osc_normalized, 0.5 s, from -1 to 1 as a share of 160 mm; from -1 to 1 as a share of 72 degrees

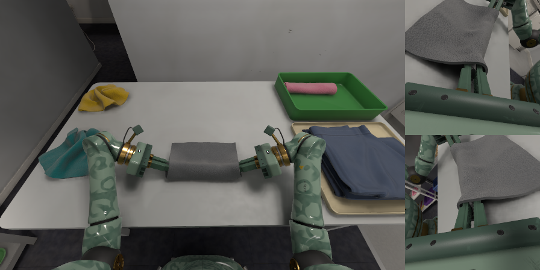R 419 -111 40, -7 89 -45, 89 -14 -43, 7. L 424 106 36, -8 -89 -46, -90 -14 41, 7. Base. Head 0 52. Camera 186 0 512, 61 0 -79, 0 -100 0

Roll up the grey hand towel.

[0.043, -0.130, 0.022, 0.002, 0.001, 0.005, 0.51, 0.037, 0.121, 0.021, -0.002, 0.008, 0.001, 0.52, 0.000, 0.000, 0.000, 0.000, 0.000]
